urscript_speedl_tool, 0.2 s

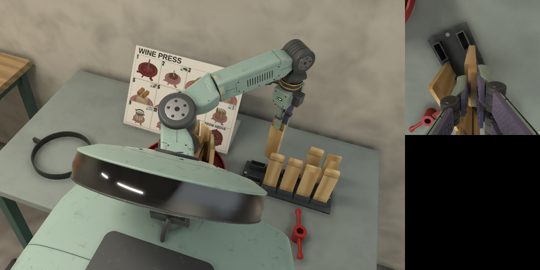R 289 829 868, 0 100 -1, 69 0 73, 8. Base. Camera 1068, 4 72 69, 100 -6 0

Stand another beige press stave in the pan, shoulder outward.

speedl(in_tool([0.243, -0.112, -0.065, -0.01, -0.01, 1.34]), a=5)
rq_move(254)
set_base([0.000, 0.000, 0.00])
